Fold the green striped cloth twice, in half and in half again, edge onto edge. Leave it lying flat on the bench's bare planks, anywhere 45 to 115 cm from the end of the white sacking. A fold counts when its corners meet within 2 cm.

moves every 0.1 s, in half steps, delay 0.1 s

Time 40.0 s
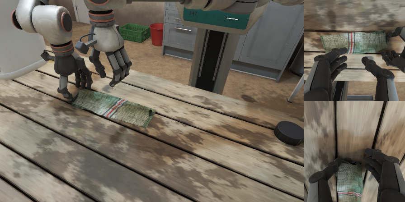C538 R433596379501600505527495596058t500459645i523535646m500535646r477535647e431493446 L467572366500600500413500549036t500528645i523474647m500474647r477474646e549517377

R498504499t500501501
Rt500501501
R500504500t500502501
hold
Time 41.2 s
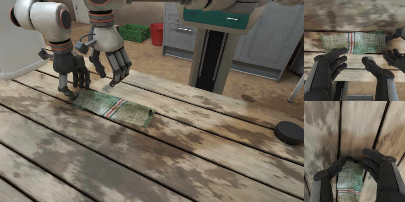C538 R433594378501600504522496598041t500469645i523528647m500528646r477528647e431492447 L467572366500600500413500549036t500528645i523474647m500474647r477474646e549517377

R497504497496492501500t500503499i500499500m500499500r500498499
R497506495t500510497i500494499m500494499r500493498
R499508496t500497501i500501500m500500501r500501500
R500510498
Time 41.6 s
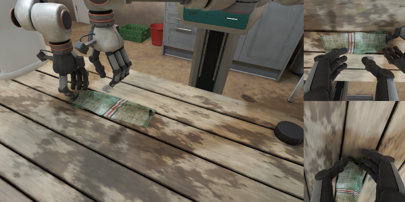C538 R432595377500600502517498599030t500477643i523524646m500525646r477523646e430493447 L467572366500600500413500549036t500528645i523474647m500474647r477474646e549517377

R500510500i500502501r500503501
R500508500m500501500
R500506500
Rt500498501
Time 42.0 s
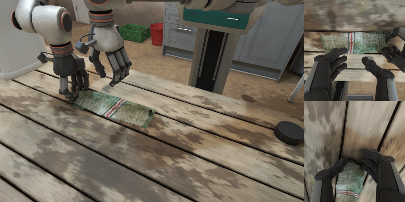C538 R432596377500600501517499599034t500474644i523526647m500526647r477525646e430493447 L467572366500600500413500549036t500528645i523474647m500474647r477474646e549517377

hold
Rt500497501
Rt500494501i500503500m500503500r500504501
R499506502t500487501i500508500m500508500r500511501
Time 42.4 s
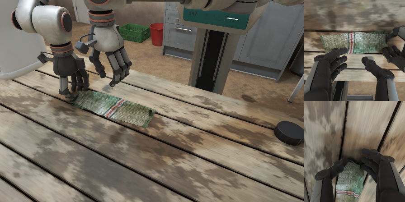C538 R432596377500600501517499599034t500474644i523526647m500526647r477525646e430493447 L467572366500600500413500549036t500528645i523474647m500474647r477474646e549517377

R499506504t500485501i500508500m500508500r500513501
R501506506t500485501r500513501
R501506506t500488500r500510500
R499506506
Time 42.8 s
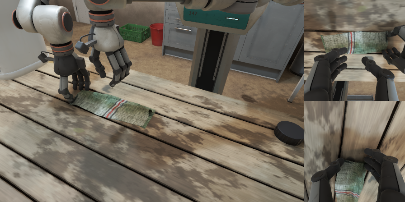C538 R433596378500600501517499599053t500463645i523533647m500534647r477535647e430493447 L467572366500600500413500549036t500528645i523474647m500474647r477474646e549517377

R499506506
Rt500504500i500497500m500497500r500499500
R501504504t500515498i500493499m500493499r500492500
R501504504t500526495i500488498m500488498r500487499
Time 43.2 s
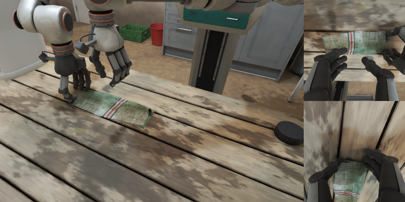C538 R433596379500600501517499599057t500458645i523533647m500533647r477538646e430493448 L467572366500600500413500549036t500528645i523474647m500474647r477474646e549517377

Rt500528493i500487497m500487497r500485498
Rt500519496i500489498m500490498r500488498
Rt500507500m500494500r500492500
Rt500499503i500496501
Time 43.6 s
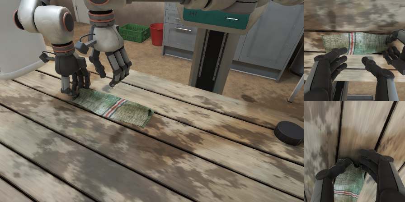C538 R433596379500600502517498599019t500484640i523519644m500520644r477524644e430493448 L467572366500600500413500549036t500528645i523474647m500474647r477474646e549517377

Rt500496503
Rt500496502m500498501r500498501
Rt500497502
Rt500497502i500500501m500499501r500499501
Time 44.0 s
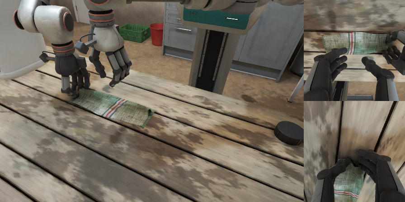C538 R433596379500600502517498599019t500481643i523517645m500518645r477521645e430493448 L467572366500600500413500549036t500528645i523474647m500474647r477474646e549517377

Rt500497501m500500501r500500501
R498504500t500496501i500503501m500503501r500501501
Rt500495501i500506501m500505501r500503501
Rt500495501i500507500m500506500
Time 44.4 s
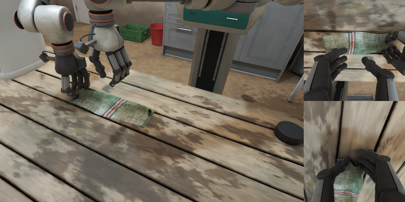C538 R433596379500600502517498599022t500479644i523518646m500518646r477520646e430493448 L467572366500600500413500549036t500528645i523474647m500474647r477474646e549517377

Rt500495501i500505500r500504501
Rt500495501r500504501
R500502500r500505501
R500496500t500496501r500505501
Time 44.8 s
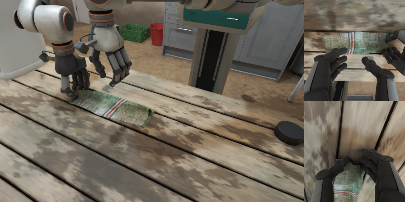C538 R433596379500600501517499599030t500476644i523524647m500523646r477522646e430493448 L467572366500600500413500549036t500528645i523474647m500474647r477474646e549517377

R498488500t500496501
R499482502t500499501r500502500
R494476508500504500500t500501500r500499500
R484472518500512500500
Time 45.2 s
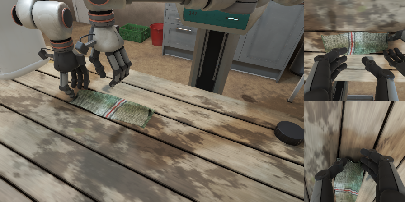C538 R432593379500600501517499598034t500472645i523524647m500524646r477526647e430491449 L467572366500600500413500549036t500528645i523474647m500474647r477474646e549517377

R473474527500520500500r500498500
R466482532500526500500
R463490533498528500500
R463498533498530500500
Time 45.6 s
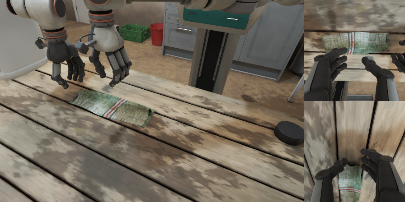C538 R426588385500600501533499594032t500474645i523524647m500524646r477524647e428488455 L467572366500600500413500549036t500528645i523474647m500474647r477474646e549517377

R468502530500526500500
R476502522500518500500
R486500511500510500500
hold
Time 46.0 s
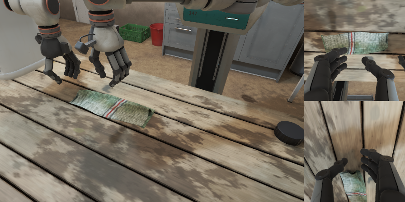C538 R420588391500600500548500587032t500474645i523524647m500524646r477524647e426487462 L467572366500600500413500549036t500528645i523474647m500474647r477474646e549517377

hold
R500502500500500502500
hold
hold
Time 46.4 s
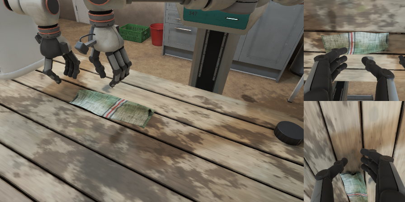C538 R419588391500600500549500587032t500474645i523524647m500524646r477524647e425487462 L467572366500600500413500549036t500528645i523474647m500474647r477474646e549517377

R504500499 L502500500
R507500496 L507500496 B500497500
R513498493 L513500493 B500493500
R516500490 L516500490 B500490500
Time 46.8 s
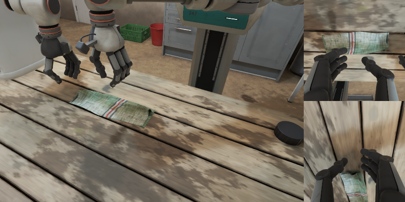C538 R420588391499600500549500587032t500474645i523524647m500524646r477524647e425486462 L467572366500600500413500549036t500528645i523474647m500474647r477474646e550517376

R518502490 L518500490 B500488500
R520502489 L520500489 B500488500
R519500492 L519500492 B500490500
R515500494 L515500493 B500492500
